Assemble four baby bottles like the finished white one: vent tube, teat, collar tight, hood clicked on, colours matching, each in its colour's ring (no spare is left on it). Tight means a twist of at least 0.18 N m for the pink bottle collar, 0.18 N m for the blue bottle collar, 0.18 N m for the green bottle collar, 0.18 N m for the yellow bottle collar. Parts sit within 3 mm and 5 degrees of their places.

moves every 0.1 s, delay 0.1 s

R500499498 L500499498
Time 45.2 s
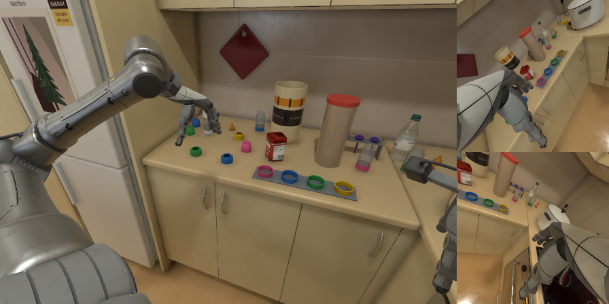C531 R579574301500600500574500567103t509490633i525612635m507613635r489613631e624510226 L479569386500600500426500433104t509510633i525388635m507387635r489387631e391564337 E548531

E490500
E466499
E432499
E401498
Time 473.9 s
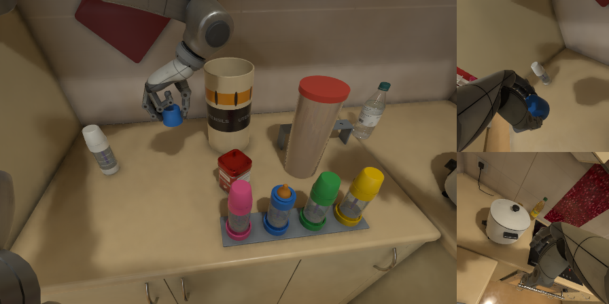C543 R619551309500600500600500495062t512511634i525590636m507590635r489543571e634493235 L467578369499600500600501503041t514479634i526420635m506423635r489454560e425498333 E518542

L545503474500523499500t501479495e530494503
L544502473500524499500t501479495e531494502
L543501472499525499500t501479495
L543501471499526499500t501479496
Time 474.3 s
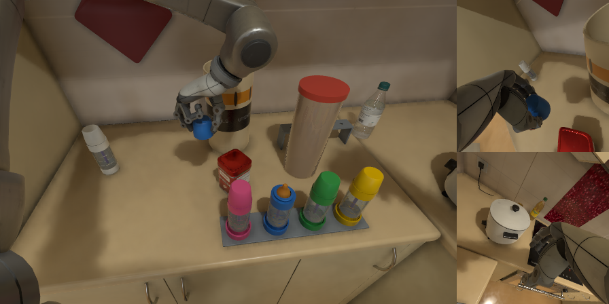C543 R619551309500600500600500495062t512511634i525590636m507590635r489543571e634493235 L488579357499600501595501467041t514478634i526420635m506423635r489454560e438494333 E518542

L542500471500526499500t501479496
L541498471500527500500t501479495
L540496470500529500500t501479495e528491493
L539495469500530499500t501479495e525491492
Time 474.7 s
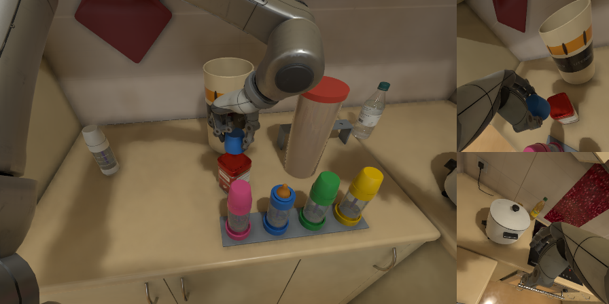C543 R619551309500600500600500495062t512511634i525590636m507590635r489543571e634493235 L507580345499600500573501432041t514478634i526420635m506423635r489454560e452491331 E518542

L538493470499531499500t501479495e520492493
L535492472499532499500t501479495e514498497
L529492475500530499500t501479495e507502500
L523493480500527499500t501479495e503501500
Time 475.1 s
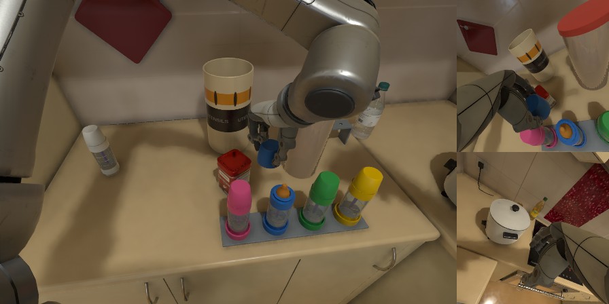C543 R619551309500600500600500495062t512511634i525590636m507590635r489543571e634493235 L524577332499600500533501406040t514478634i526420635m506423635r489454560e459489329 E518542

L516497487499521499500t500479495e500501501
L508501493499514499500t500479495
L503503497500508499500t500479495
L500504499t500479495
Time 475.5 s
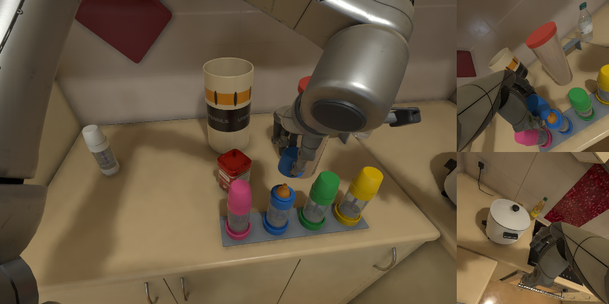C543 R619551309500600500600500495062t512511634i525590636m507590635r489543571e634493235 L530576327499600500505500400040t514478634i526420635m506423635r489454560e459489329 E518542

L498503499t500479495
L498501499500500499500t500479495
Lt500479495i499512497
Lt500479495
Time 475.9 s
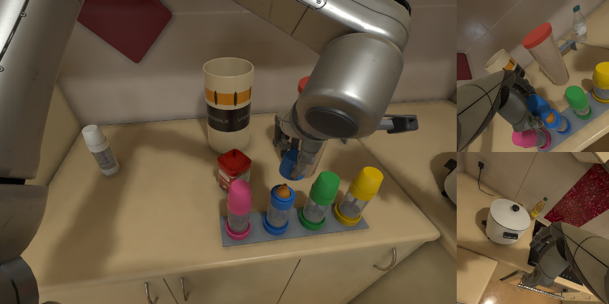C543 R619551309500600500600500495062t512511634i525590636m507590635r489543571e634493235 L531578327500600500504500400040t514478634i526420635m506423635r489454560e459490330 E518542

Lt500479495
Lt500479496m501508498
Lt500479495
Lt500479495
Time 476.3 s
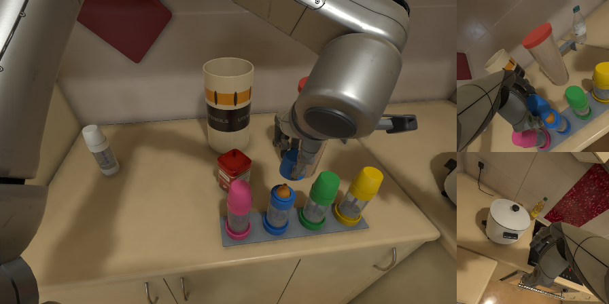C543 R619551309500600500600500495062t512511634i525590636m507590635r489543571e634493235 L531578327500600500504500400041t514479634i526421635m507423635r489454560e459490330 E518542

L498499500t500479495i498511498
L496500501t500479495
Lt500479495
Lt500479495
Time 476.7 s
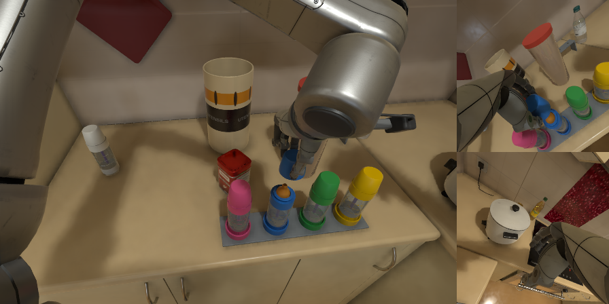C543 R619551309500600500600500495062t512511634i525590636m507590635r489543571e634493235 L530578328500600500504500400041t514478634i526421635m507423635r489454560e458490330 E518542

Lt500479495
Lt500479495
L499501499499500500500t501475494i498514497m499511497
L497507501496500500500t501473493i498515497m499512496
L496514503492500499500t501472493
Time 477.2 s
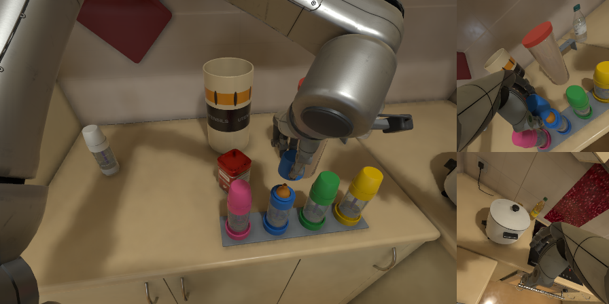C543 R619551309500600500600500495062t512511634i525590636m507590635r489543571e634493235 L530579328500600498504498400040t514478634i526421635m507423635r489454560e458491331 E518542

L494521507485500498500t500476494i498513497m500510497
L493524509482500497500t500481496i498511498m500508498
L494522506487500497500t500479495
L497519501494500499500t501476494i498513497m500510497
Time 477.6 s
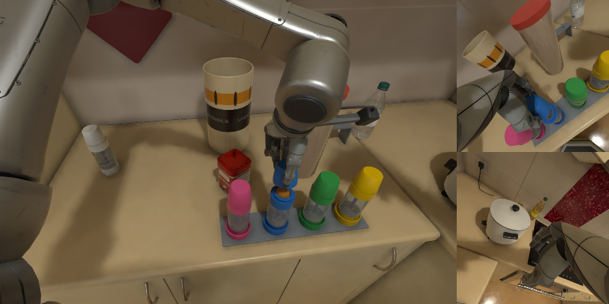C543 R619551309500600500600500495062t512511634i525590636m507590635r489543571e634493235 L528589330503597476504476403041t514478634i526421635m507423635r489454560e450502338 E518542

L499513499498500500500t500479495i498512497m500509497
L500508498t500481496i498511498m500508498
L499506499t500480496
L498506500t500477495i499512498m500509497
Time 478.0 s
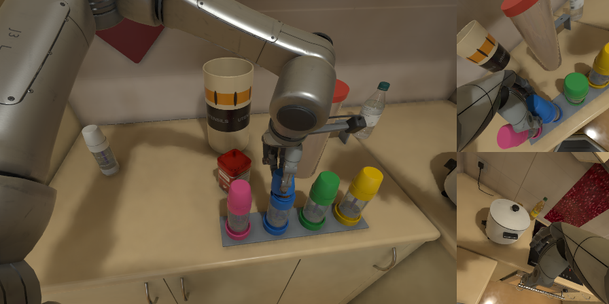C543 R619551309500600500600500495062t512511634i525590636m507590635r489543571e634493235 L528594330503597474504474403041t514478634i525420635m507423635r489454560e450506341 E518542

L498504500t500480496i499511498m500508498
L498502498t500481496
L499501496501500500500t500479495i498512497m500509497
L500501494502500500500t500479495
